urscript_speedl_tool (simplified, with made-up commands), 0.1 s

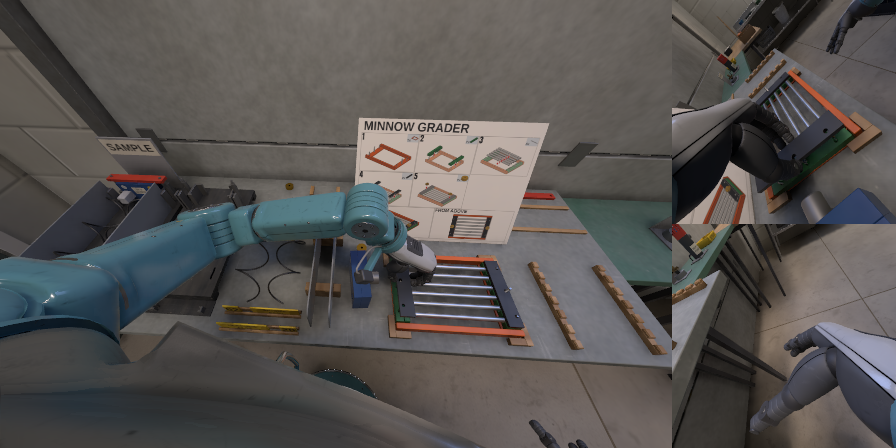R 425 587 -61, 6 49 87, 86 42 -29, 96, tips 15 -12 123, 21 106 124, 4 106 125. L 150 455 206, 0 100 1, -100 0 6, 26, tips 15 -25 124, 24 -66 125, 7 -66 125. Base. Head 18 52. Camera 1369, 0 79 61, 100 0 0

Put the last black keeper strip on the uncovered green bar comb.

right: speedl(in_tool([0.000, 0.000, 0.000, 0.00, 0.00, 0.00]), a=5)
right: rq_move(0)
right: set_thumb([0.000, 0.000, 0.000])
right: set_index([0.000, 0.000, 0.000])
right: set_middle([0.000, 0.000, 0.000])
left: speedl(in_tool([0.001, 0.003, 0.022, 0.00, 0.00, 0.00]), a=5)
left: rq_move(225)
left: set_thumb([0.000, 0.000, 0.000])
left: set_index([0.000, 0.000, 0.000])
left: set_middle([0.000, 0.000, 0.000])
set_base([0.000, 0.000, 0.00])
set_head([0.00, 0.00])
